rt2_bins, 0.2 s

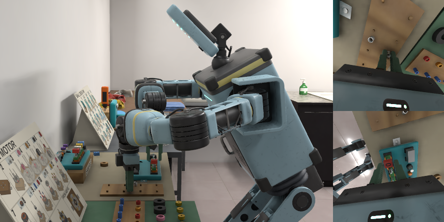R 378 68 882, 1 0 -100, 100 -2 1, 32. L 467 227 825, 0 0 -100, -19 98 0, 11. Base. Camera 446 1525 1297, -8 -98 -16, -100 7 2

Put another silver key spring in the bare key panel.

0 132 124 141 128 128 124 182 128 127 136 128 128 129 254 128 128 128
